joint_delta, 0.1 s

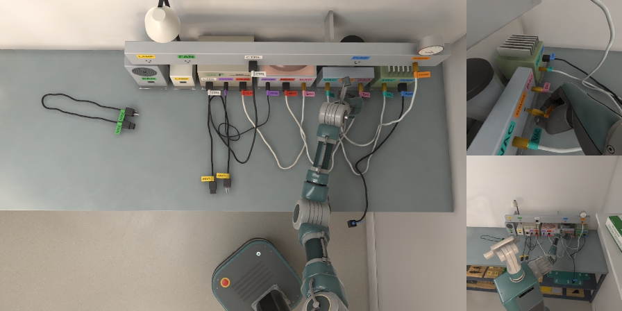R joints 30 26 46 64 -33 -71 100, 448 -724 890, 49 -32 -81, -71 -69 -16, 3, tips 20 33 125, 16 58 125, 7 45 62, -10 43 56, -22 42 50. Torso joints 760. Base. Camera 408 -168 2125, 10 -9 -99, -64 -77 0

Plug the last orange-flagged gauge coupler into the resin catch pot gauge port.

R505504498490498504503497t499515496i503485494m500500500r500500500l500500500 B500500500
